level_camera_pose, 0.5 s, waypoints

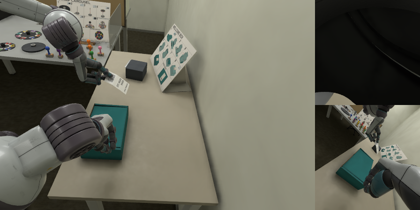R -108 492 322, 20 98 1, -2 0 100, 0, tips 21 51 153, 30 66 154, 6 63 154. L -177 455 663, 82 47 32, 44 -88 17, 0, tips 21 -48 152, 26 -63 154, 9 -55 79. Base. Camera 1384, 7 67 74, 99 -11 0
R473623331520598501498500600000t500500500i500500500m500500500 L456614416582547532544412517000t500500500i500500500m500500500 B500500500

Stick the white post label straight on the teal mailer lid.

R473623330520598501498499600000t501502500i501498500 L454614385581547535543412519000t504488496i502511496
